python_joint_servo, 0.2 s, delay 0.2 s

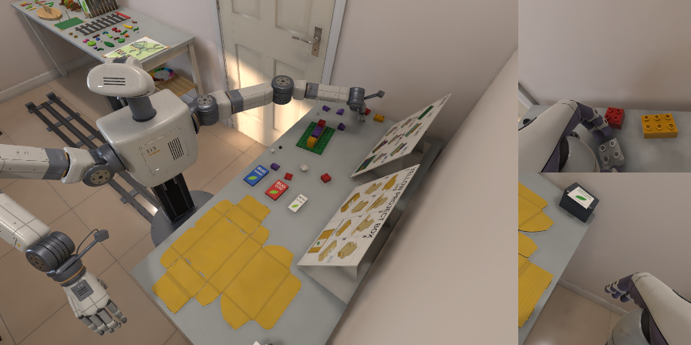R joints 0 136 -12 124 102 -25 38, 463 -377 130, 0 0 -100, 100 0 0, 96, tips 15 -12 123, 21 106 124, 4 106 125, -13 107 122, -28 104 102. L joints 84 77 -90 37 54 -70 106, 394 906 30, 27 23 -93, 65 -76 0, 40, tips 15 -19 124, 24 -74 125, 6 -74 125, -10 -40 66, -21 -39 60. Torso joints 499. Base. Camera 882 -186 930, -48 40 -78, 66 75 -2
right.servo_j([0.007, 2.378, -0.213, 2.169, 1.778, -0.438, 0.663])
right.gripper.move(0.096)
right.move_thumb(0.015, -0.012, 0.123)
right.move_index(0.021, 0.106, 0.124)
right.move_middle(0.004, 0.106, 0.125)
right.move_ring(-0.013, 0.107, 0.122)
right.move_little(-0.028, 0.104, 0.102)
left.servo_j([1.464, 1.336, -1.563, 0.638, 0.935, -1.226, 1.850])
left.gripper.move(0.040)
left.move_thumb(0.015, -0.019, 0.124)
left.move_index(0.024, -0.074, 0.125)
left.move_middle(0.006, -0.074, 0.125)
left.move_ring(-0.010, -0.040, 0.066)
left.move_little(-0.021, -0.039, 0.060)
torso.move(0.499)
base.move(0.000, 0.000, 0.000)

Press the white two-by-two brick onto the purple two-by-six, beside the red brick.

right.servo_j([0.007, 2.379, -0.213, 2.170, 1.777, -0.437, 0.663])
left.servo_j([1.432, 1.327, -1.563, 0.621, 0.953, -1.201, 1.860])
left.gripper.move(0.028)
left.move_thumb(0.015, -0.023, 0.124)
left.move_index(0.024, -0.067, 0.125)
left.move_middle(0.006, -0.067, 0.125)
left.move_little(-0.021, -0.039, 0.059)
